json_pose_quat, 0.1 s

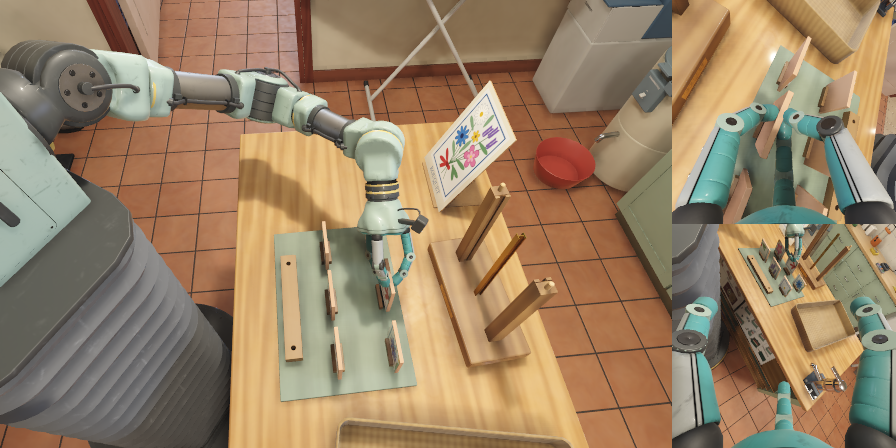R 329 -236 373, 24 80 -55, 96 -27 2, 142, tips 0 -82 147, 71 41 147, -71 41 147. L 501 331 104, 41 -59 -69, -6 -78 62, 2, tips 0 6 146, 13 -8 147, -6 -3 146. Base. Camera 565 -2 802, -25 48 -84, 88 48 1
{"right": {"position": [0.329, -0.236, 0.373], "rotation": [0.278, -0.698, -0.536, -0.385], "gripper": 0.142, "thumb": [0.000, -0.082, 0.147], "index": [0.071, 0.041, 0.147], "middle": [-0.071, 0.041, 0.147]}, "left": {"position": [0.501, 0.331, 0.104], "rotation": [0.331, 0.919, 0.041, 0.211], "gripper": 0.002, "thumb": [0.000, 0.006, 0.146], "index": [0.013, -0.008, 0.147], "middle": [-0.006, -0.003, 0.146]}, "base": [0.000, 0.000, 0.000]}

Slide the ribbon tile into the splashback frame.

{"right": {"position": [0.329, -0.237, 0.373]}, "left": {"position": [0.517, 0.343, 0.150], "rotation": [0.330, 0.919, 0.046, 0.211], "gripper": 0.004, "thumb": [0.000, -0.009, 0.138], "index": [-0.007, 0.004, 0.134], "middle": [0.011, 0.007, 0.134]}, "base": [0.000, 0.000, -0.001]}
